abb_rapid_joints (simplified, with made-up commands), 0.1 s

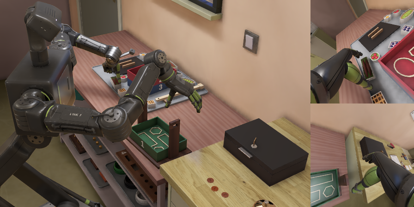R joints 94 18 -71 88 -122 96 -117, 559 -29 274, 0 0 -100, 100 0 0, 96, tips 15 -12 123, 21 106 124, 4 106 125, -13 107 122, -28 104 102. L joints 100 112 -117 130 43 -105 139, 203 562 69, 10 12 -99, 45 -89 -6, 96, tips 15 13 123, 24 -106 124, 6 -106 125, -10 -40 66, -21 -40 59. Torso joints 363. Base. Camera 543 -1333 1108, -6 84 -54, 100 7 0
T_ROB_R: MoveAbsJ [93.7,17.9,-70.8,88.0,-121.9,95.6,-116.9], v10, fine, tool0;
T_ROB_R: g_MoveTo 96.0;
T_ROB_R: Set_thumb [15.0,-12.0,123.1];
T_ROB_R: Set_index [21.1,105.6,124.2];
T_ROB_R: Set_middle [4.0,106.3,125.3];
T_ROB_R: Set_ring [-12.5,106.7,121.6];
T_ROB_R: Set_little [-28.1,104.4,102.2];
T_ROB_L: MoveAbsJ [99.7,111.6,-116.5,130.0,43.3,-104.7,138.9], v10, fine, tool0;
T_ROB_L: g_MoveTo 96.0;
T_ROB_L: Set_thumb [15.4,12.7,122.9];
T_ROB_L: Set_index [24.0,-106.0,124.2];
T_ROB_L: Set_middle [6.0,-105.8,125.0];
T_ROB_L: Set_ring [-10.2,-40.0,65.9];
T_ROB_L: Set_little [-21.4,-39.6,59.1];
Set_torso [362.8];
Set_base [0.0,0.0,0.0];

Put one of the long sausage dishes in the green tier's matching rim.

T_ROB_L: MoveAbsJ [97.0,114.0,-114.1,129.6,41.6,-101.2,135.2], v150, fine, tool0;
T_ROB_L: Set_thumb [15.5,12.6,123.1];
T_ROB_L: Set_index [23.9,-105.9,124.4];
T_ROB_L: Set_middle [5.8,-106.1,125.0];
T_ROB_L: Set_ring [-10.3,-40.0,65.9];
T_ROB_L: Set_little [-21.0,-39.6,59.2];
Set_base [-0.1,0.0,0.0];
